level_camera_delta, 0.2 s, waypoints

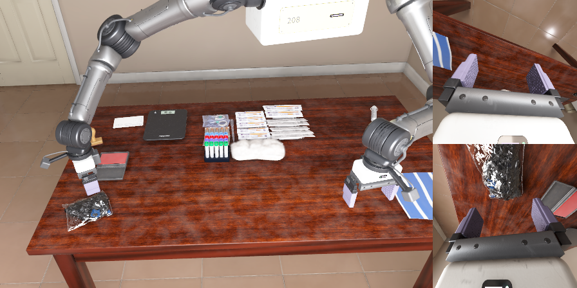R -419 765 832, 0 100 0, -46 0 89, 94. L 349 666 641, 0 100 0, -98 0 -20, 94. Base. Camera 890, -2 61 79, 100 4 0

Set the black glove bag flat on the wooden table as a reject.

R533468512500500500500 L501500500500500500500 B500500500
